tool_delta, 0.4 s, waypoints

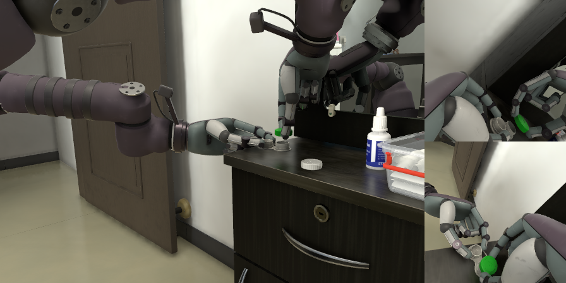R 122 128 667, -13 99 2, 6 -1 100, 12, tips 16 22 139, 16 61 140, 7 37 66, -9 36 58, -23 36 52. L 88 154 696, 79 12 -61, -61 0 -79, 10, tips 15 -23 140, 14 -60 141, 7 -35 77, -9 -33 68, -22 -33 61. Camera 789, -1 21 98, 100 4 0

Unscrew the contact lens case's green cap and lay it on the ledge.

R492473497497500519488t500513497i501487495m500500500r500500500l500500500 L500500500500500500497t500498500i500502499m500500500r500500499l500500500
